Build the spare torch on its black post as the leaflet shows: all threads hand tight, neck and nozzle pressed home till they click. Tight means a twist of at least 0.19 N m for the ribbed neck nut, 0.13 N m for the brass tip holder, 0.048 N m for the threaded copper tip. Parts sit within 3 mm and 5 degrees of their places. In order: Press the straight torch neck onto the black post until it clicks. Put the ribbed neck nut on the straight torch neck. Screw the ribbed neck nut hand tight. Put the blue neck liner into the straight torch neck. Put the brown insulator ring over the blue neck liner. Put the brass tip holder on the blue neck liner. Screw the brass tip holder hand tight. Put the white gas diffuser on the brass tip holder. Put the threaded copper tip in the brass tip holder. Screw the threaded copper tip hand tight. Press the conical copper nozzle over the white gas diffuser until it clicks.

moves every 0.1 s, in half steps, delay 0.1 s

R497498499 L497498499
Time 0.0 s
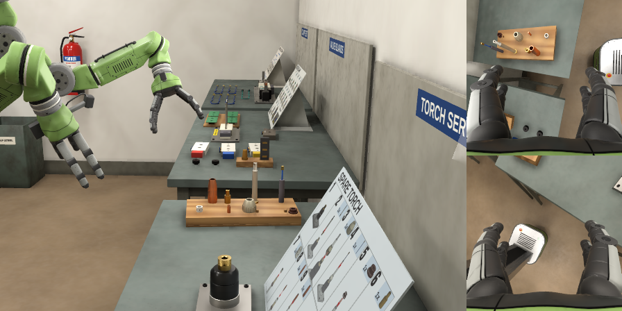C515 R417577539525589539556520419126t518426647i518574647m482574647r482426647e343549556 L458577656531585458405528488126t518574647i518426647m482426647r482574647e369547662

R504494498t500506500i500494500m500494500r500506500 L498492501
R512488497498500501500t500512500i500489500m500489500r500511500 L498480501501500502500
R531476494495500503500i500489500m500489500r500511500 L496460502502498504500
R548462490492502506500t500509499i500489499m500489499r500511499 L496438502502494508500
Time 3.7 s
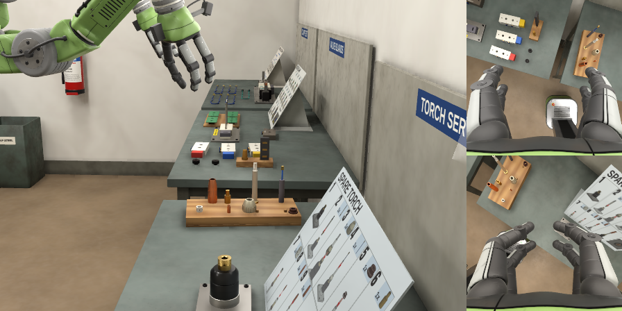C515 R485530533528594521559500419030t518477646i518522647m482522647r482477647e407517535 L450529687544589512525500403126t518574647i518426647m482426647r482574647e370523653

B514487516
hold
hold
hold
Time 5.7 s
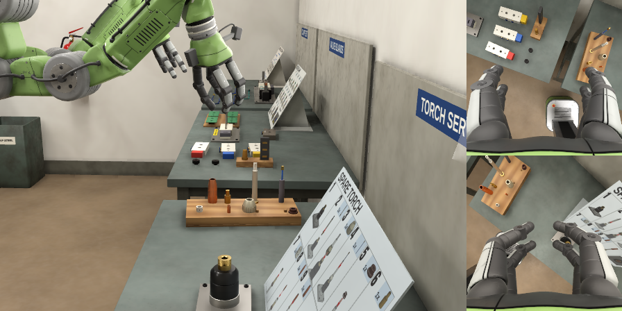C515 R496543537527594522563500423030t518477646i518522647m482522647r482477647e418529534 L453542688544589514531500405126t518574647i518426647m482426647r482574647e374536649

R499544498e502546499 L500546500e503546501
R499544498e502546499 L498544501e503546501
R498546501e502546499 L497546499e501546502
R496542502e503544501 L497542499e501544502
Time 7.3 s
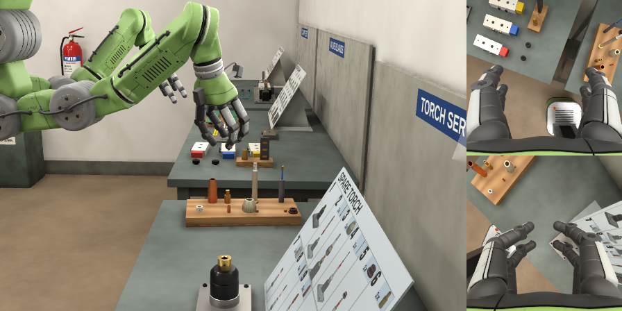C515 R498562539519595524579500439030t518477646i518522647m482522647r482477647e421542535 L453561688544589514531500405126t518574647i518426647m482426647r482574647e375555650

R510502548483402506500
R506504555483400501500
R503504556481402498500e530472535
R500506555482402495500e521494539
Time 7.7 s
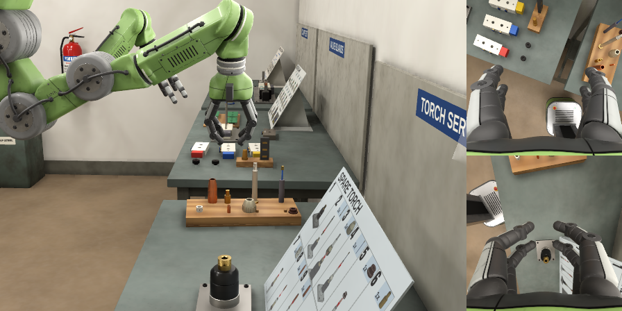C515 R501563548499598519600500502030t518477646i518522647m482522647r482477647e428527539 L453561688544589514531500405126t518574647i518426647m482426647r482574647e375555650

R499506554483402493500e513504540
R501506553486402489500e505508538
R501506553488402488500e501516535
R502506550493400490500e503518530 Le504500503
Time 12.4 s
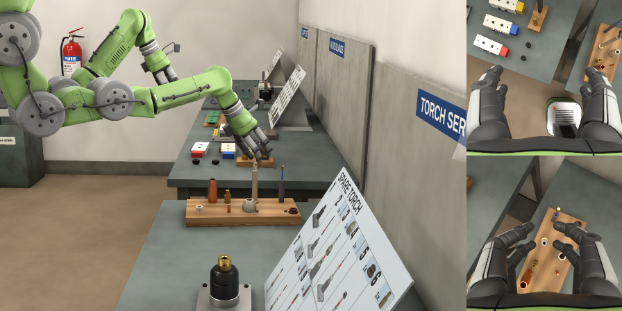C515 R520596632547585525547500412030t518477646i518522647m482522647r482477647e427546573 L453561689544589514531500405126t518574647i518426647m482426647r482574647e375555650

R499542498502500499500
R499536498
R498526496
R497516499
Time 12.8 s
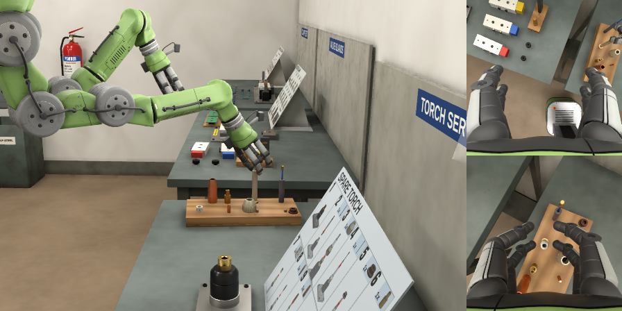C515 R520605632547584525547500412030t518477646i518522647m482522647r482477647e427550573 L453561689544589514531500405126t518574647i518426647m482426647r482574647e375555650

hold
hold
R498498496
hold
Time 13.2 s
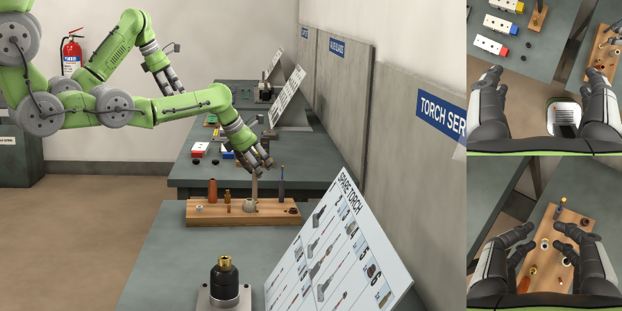C515 R520606633548584525547500412030t518477646i518522647m482522647r482477647e427551573 L453561689544589514531500405126t518574647i518426647m482426647r482574647e375555650

Rm500491500r500508500
Rm500485496r500515496
Rm500484496r500515496
Rm500484494r500515495
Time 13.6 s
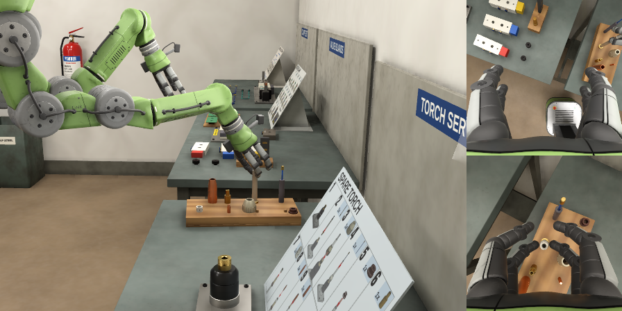C515 R520606632548584525547500412030t518477646i518522647m482514646r482485646e427551572 L453561689544589514531500405126t518574647i518426647m482426647r482574647e375555650

Rm500484493r500515494
Rm500484492r500516493
hold
hold
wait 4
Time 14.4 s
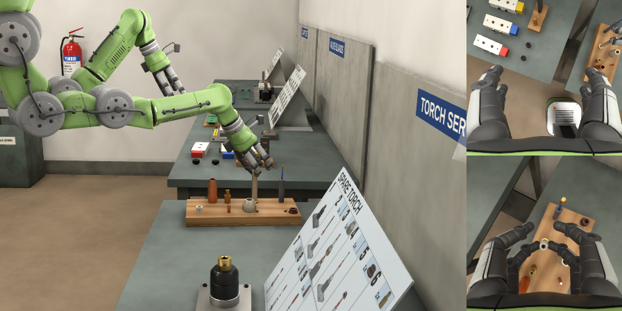C515 R520606632548584525547500412030t518477646i518522647m482512645r482486645e427551572 L453561689544589514531500405126t518574647i518426647m482426647r482574647e375555650

R497496499
hold
hold
hold
R499484498
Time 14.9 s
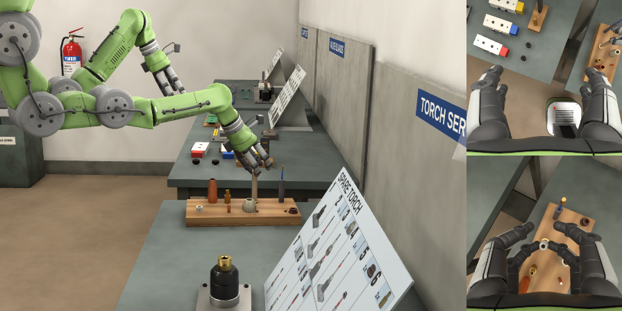C515 R520606632548584525547500412030t518477646i518522647m482512645r482486645e426551572 L453561689544589514531500405126t518574647i518426647m482426647r482574647e375555650

R498468496
R497444490500504500500
R492426475500510500500
R489418445500518500500
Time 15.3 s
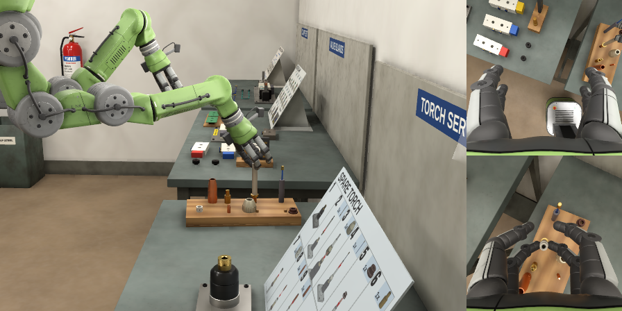C515 R520599631548584524545500411030t518477646i518522647m482512645r482486645e426549572 L453561689544589514531500405126t518574647i518426647m482426647r482574647e375555650

R484424415500522500500
R480434392501524502500
R476446381499524503500
R476456376498524501500
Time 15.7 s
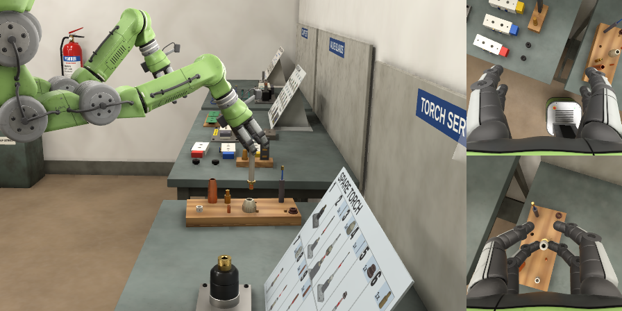C515 R517585614551584518531501405030t518477646i518522647m482512645r482486645e420548565 L453561689544589514531500405126t518574647i518426647m482426647r482574647e375555650

R476464376498524501500
R477468373498524501500
R477472373498522501500
R476476372498522501500
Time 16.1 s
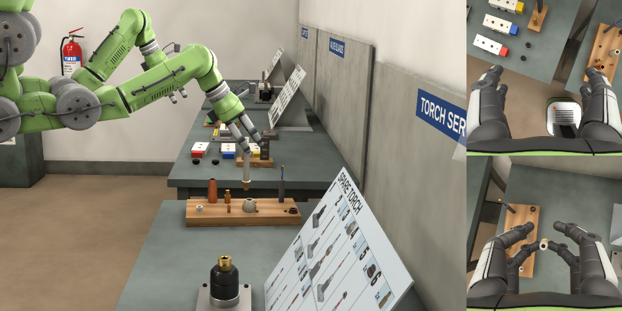C515 R513577589554584509516501401030t518477646i518522647m482512645r482486645e412548555 L453561689544589514531500405126t518574647i518426647m482426647r482574647e375555650

R474478371499522503500
R474482371497524504500
R476484370496524502500
R476488370498524501500
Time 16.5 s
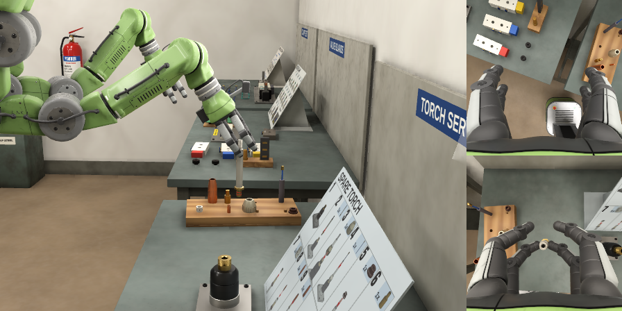C515 R508574563554584501501501400030t518477646i518522647m482512645r482486645e406553547 L453561689544589514531500405126t518574647i518426647m482426647r482574647e375555650

R474490371498522501500
R474492371499522503500
R474494371499524503500
R474498371498524501500
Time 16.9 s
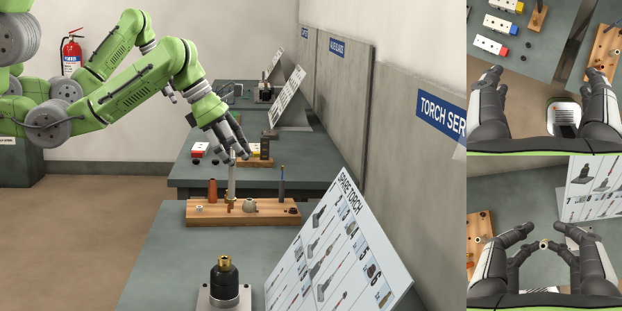C515 R503572536553584493485501401030t518477646i518522647m482512645r482486645e402555542 L453561689544589514531500405126t518574647i518426647m482426647r482574647e375555650

R475504373498524501500
R475508377498526501500
R477512387498526501500
R480518407498522501500
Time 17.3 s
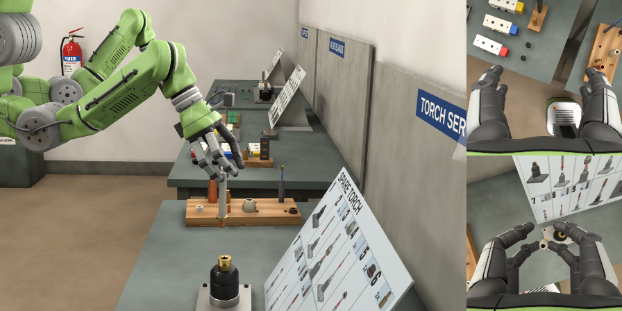C515 R499573511551585484469501405030t518477646i518522647m482512645r482486645e401556537 L453561688544589514531500405126t518574647i518426647m482426647r482574647e375555650

R484524430498520501500
R489522459498516501500
R492518479497510499500
R495508494
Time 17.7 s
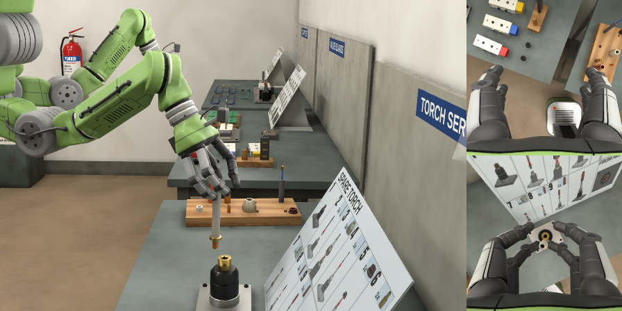C515 R497578498548585478457500409030t518477646i518522647m482512645r482486645e401558535 L453561688544589514531500405126t518574647i518426647m482426647r482574647e375555650

R497502499500502500500
R498498501
Re526552490
hold
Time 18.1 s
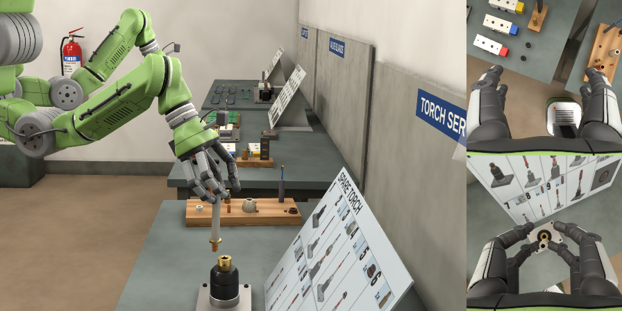C515 R496579497548585477456500410030t518477646i518522647m482512645r482486645e400559535 L453561689544589514531500405126t518574647i518426647m482426647r482574647e375555650

hold
R496498502
Re523552491
R496498502e523552491
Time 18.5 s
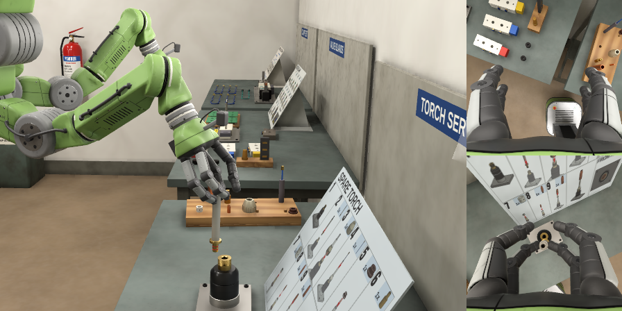C515 R496579498548585477456500410030t518477646i518522647m482512645r482486645e400559535 L453561688544589514531500405126t518574647i518426647m482426647r482574647e375555650

hold
hold
R502498499
R508500498
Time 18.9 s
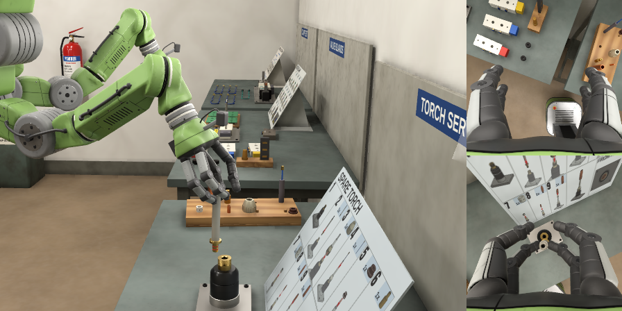C515 R496579498548585477456500410030t518477646i518522647m482512645r482486645e400559535 L453561688544589514531500405126t518574647i518426647m482426647r482574647e375555650

R513502496e519510493 Le500498500
R517502494
R513504494
R509504496
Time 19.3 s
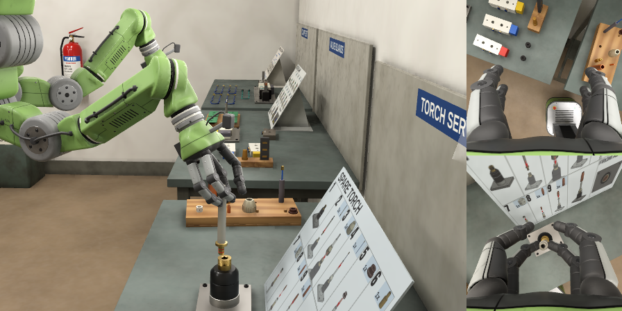C515 R500580497548585477456500410030t518477646i518522647m482512645r482486645e403560534 L453561688544589514531500405126t518574647i518426647m482426647r482574647e375555650

R501508497
R497506499499500498500
R496506502
R496504502
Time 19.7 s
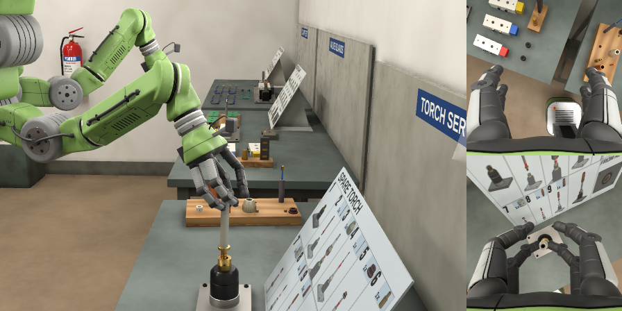C515 R501582496548584477456500410030t518477646i518522647m482512645r482486645e404561534 L453561688544589514531500405126t518574647i518426647m482426647r482574647e375555650

R498504501
hold
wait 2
R497496499
R496490500
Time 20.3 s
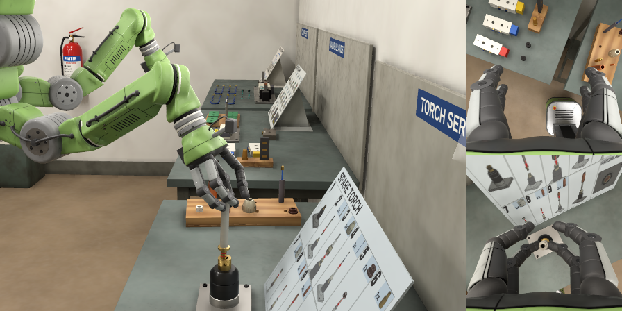C515 R501582496549584476456500410030t518477646i518522647m482512644r482486645e404561534 L453561689544589514531500405126t518574647i518426647m482426647r482574647e375555650

R494486501
R490482503
R483484506
R479490508
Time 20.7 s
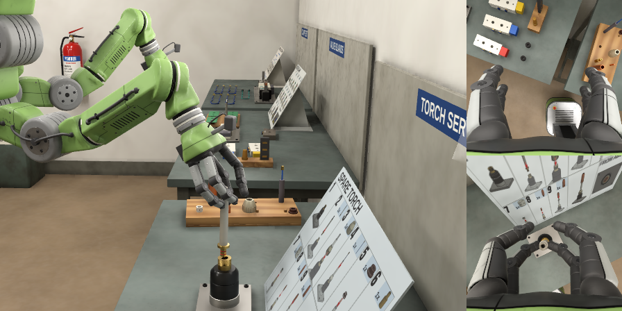C515 R500580496548584476456500410030t518477646i518522647m482512644r482486645e404560534 L453561688544589514531500405126t518574647i518426647m482426647r482574647e375555650

R481494507
R485494505
R490494503
hold
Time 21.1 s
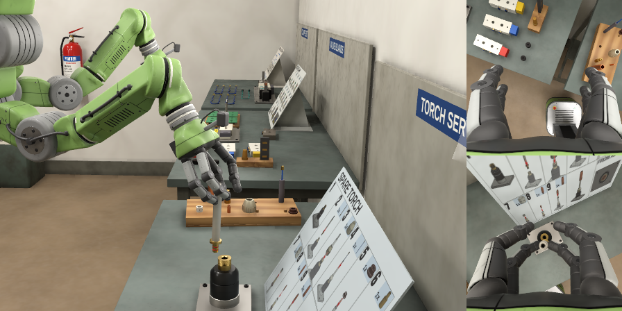C515 R497579498549584476456500410030t518477646i518522647m482512644r482486645e401561535 L453561689544589514531500405126t518574647i518426647m482426647r482574647e375555650

hold
hold
R502500499
R510500497
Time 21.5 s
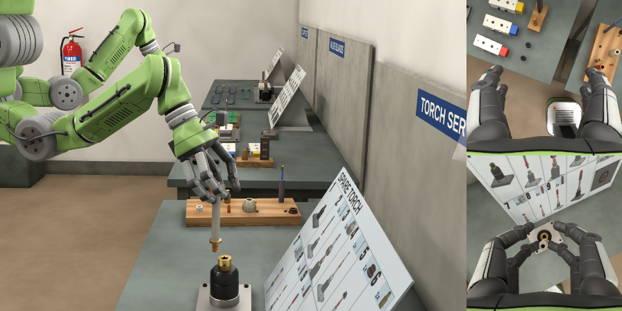C515 R496579498548584476456500410030t518477646i518522647m482512644r482486645e401560535 L453561688544589514531500405126t518574647i518426647m482426647r482574647e375555650

R516502497
R518502496
R513504496
R509504496
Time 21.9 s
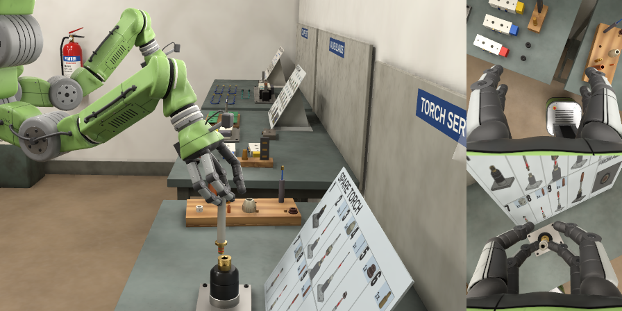C515 R500580497548584476456500410030t518477646i518522647m482512644r482486645e403560534 L453561688544589514531500405126t518574647i518426647m482426647r482574647e375555650

R502506499
R498506501
R496508502
R497506499
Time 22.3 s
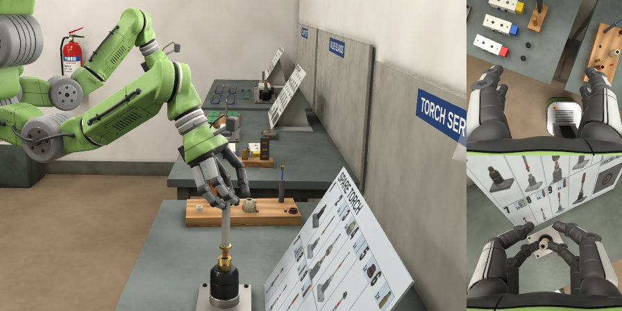C515 R501582496548584477456500410030t518477646i518522647m482512644r482486645e404561534 L453561688544589514531500405126t518574647i518426647m482426647r482574647e375555650

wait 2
R498498501
hold
R496498502
R496502500
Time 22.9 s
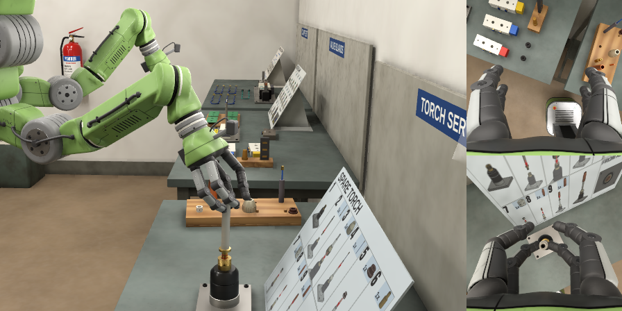C515 R501583496548584476456500410030t518477646i518522647m482512644r482486645e404561534 L453561688544589514531500405126t518574647i518426647m482426647r482574647e375555650

R496508500e493496503
R495512498e493496503
R495510498e496502502 Le500496500
R495510498
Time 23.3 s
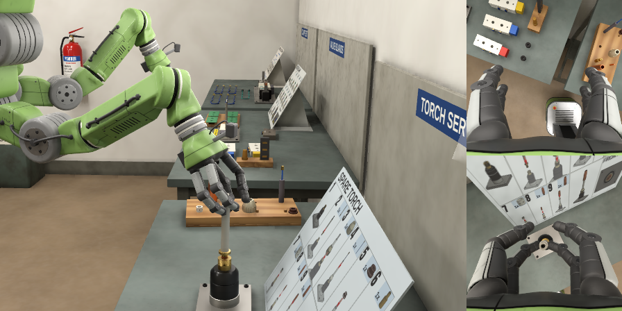C515 R501584496548584477456500410030t518477646i518522647m482512644r482486645e403561534 L453561688544589514531500405126t518574647i518426647m482426647r482574647e375555650

R497504499
R497506499
R496506500
R496506500
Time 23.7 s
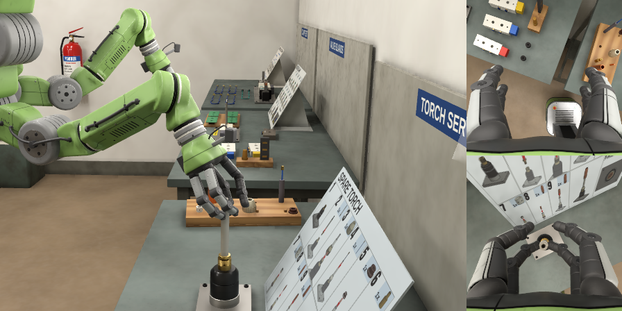C515 R501586496548584476456500410030t518477646i518522647m482512644r482486645e402562534 L453561688544589514531500405126t518574647i518426647m482426647r482574647e375555649

R496508502
R498508501
hold
hold
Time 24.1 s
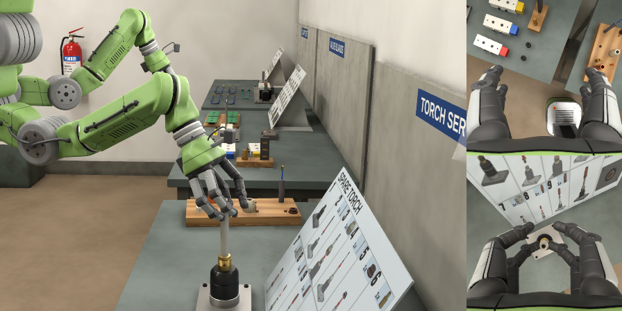C515 R500587496549584476456500410030t518477646i518522647m482512644r482487645e402563534 L453561689544589514531500405126t518574647i518426647m482426647r482574647e375555650

hold
R497502499
R497498499
R497494499
R498492501
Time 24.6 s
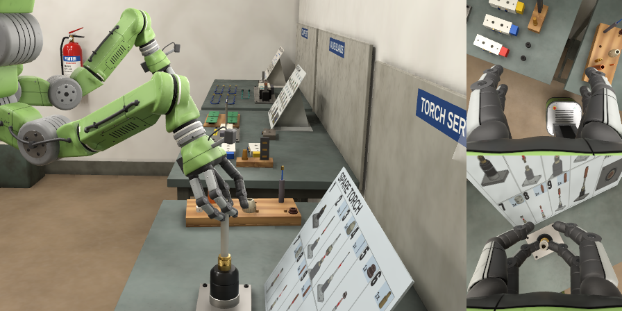C515 R500587496548584476456500410030t518477646i518522647m482512644r482487645e402562534 L453561689544589514531500405126t518574647i518426647m482426647r482574647e375555650

hold
hold
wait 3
Rm500509499r500491499
Rm500508498r500492498
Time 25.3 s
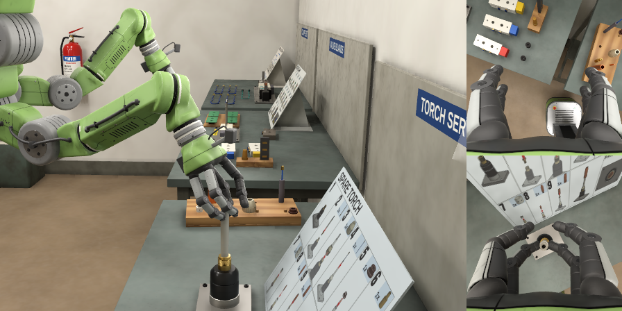C515 R501587496548584476456500410030t518477646i518522647m482512645r482487645e402562534 L453561688544589514531500405126t518574647i518426647m482426647r482574647e375555649

Rm500508498
Rm500511500r500490500
Rm500506502r500495502
Rm500503503r500498503
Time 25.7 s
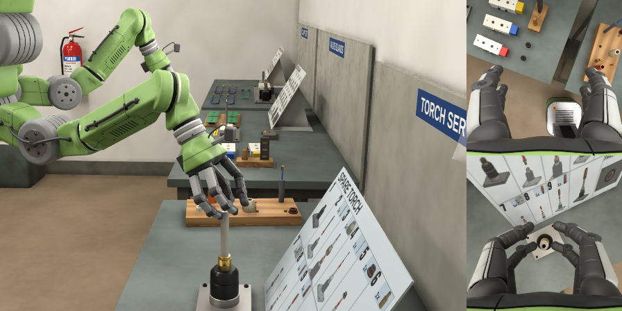C515 R500586496549584476456500410030t518477646i518522647m482521643r482479643e402562534 L453561689544589514531500405126t518574647i518426647m482426647r482574647e375555649

R497500499m500499503
hold
hold
hold
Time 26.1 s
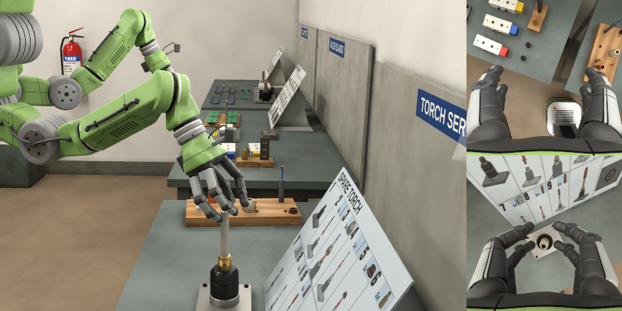C515 R500586496548584476456500410030t518477646i518522647m482523646r482476646e402562534 L453561688544589514531500405126t518574647i518426647m482426647r482574647e375555650

R498486501t500497500i500504500m500503500r500497500
R498472501t500491500i500509500m500509500r500492500
R498452505500496500500i500509500
R499440516499492498500
R505440547498486496500
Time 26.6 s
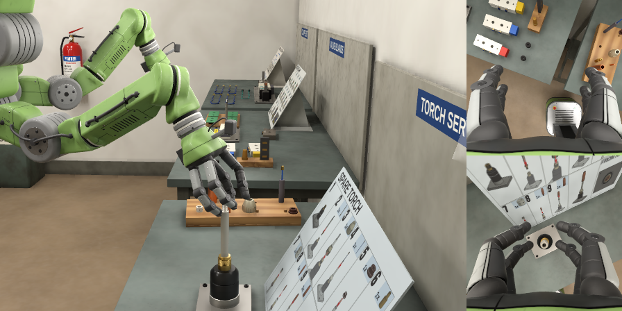C515 R500581496549584477457500410043t518470647i518529647m482529646r482471646e403560534 L453561688544589514531500405126t518574647i518426647m482426647r482574647e375555650

R507452581498480496500
R511468608497476495500
R514480622499474494500
R515494628500474496500
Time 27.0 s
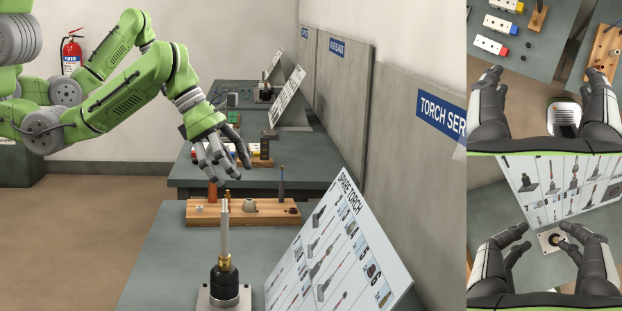C515 R502571511554582482469499405048t518468646i518532647m482532646r482469646e403558537 L453561688544589514531500405126t518574647i518426647m482426647r482574647e375555649

R514500626500476496500
R514510626499478494500
R514514626501478493500
R515520624502476495500
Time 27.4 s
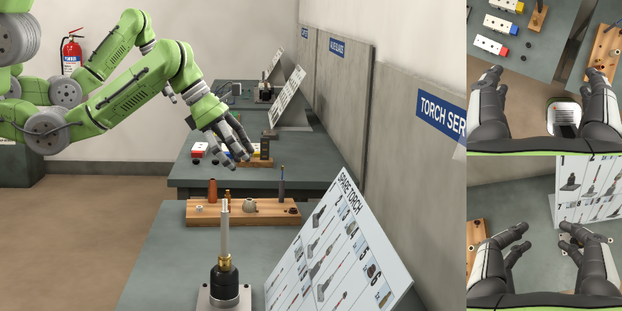C515 R506571537559580490485499401048t518468646i518532647m482532646r482468646e402559542 L453561689544589514531500405126t518574647i518426647m482426647r482574647e375555650

R515522624502476495500
R514528622502478495500
R514532622502478495500
R513540620502478495500
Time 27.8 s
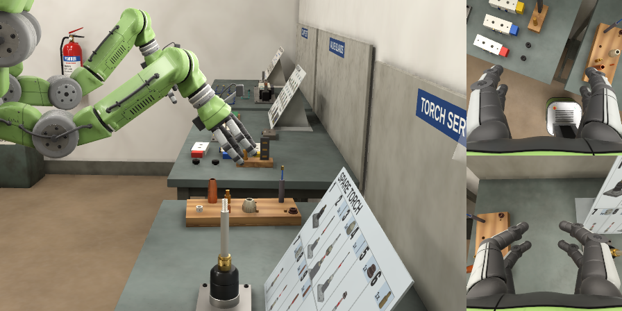C515 R509576563562578500500499400048t518468646i518532647m482532646r482468646e403562547 L453561689544589514531500405126t518574647i518426647m482426647r482574647e375555649

R514544617501478493500
R512550614503478492500
R513556611504478494500
R511566608504478494500
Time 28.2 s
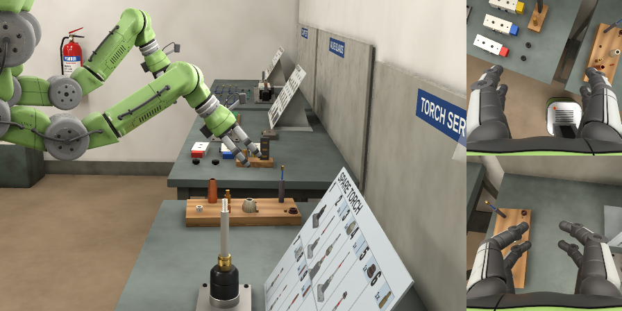C515 R512585587565576509515499401048t518468646i518532647m482532646r482468646e406565552 L453561689544589514531500405126t518574647i518426647m482426647r482574647e375555649

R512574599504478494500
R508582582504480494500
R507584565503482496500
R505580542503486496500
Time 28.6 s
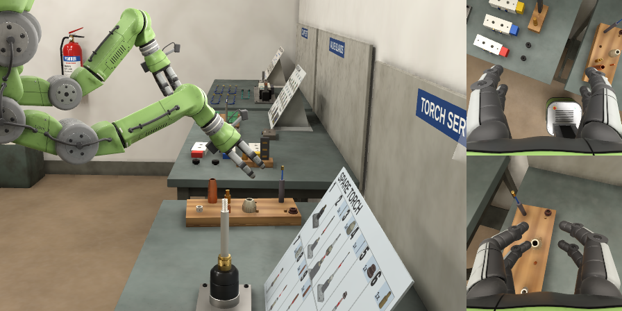C515 R515599608565574519529499404048t518468646i518532647m482532646r482468646e409569557 L453561689544589514531500405126t518574647i518426647m482426647r482574647e375555649

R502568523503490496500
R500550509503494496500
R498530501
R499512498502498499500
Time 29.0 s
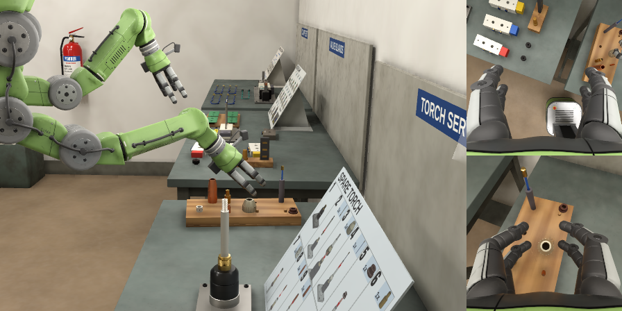C515 R515614615564572525536500407048t518468646i518532647m482532646r482468646e409573559 L453561689544589514531500405126t518574647i518426647m482426647r482574647e375555649

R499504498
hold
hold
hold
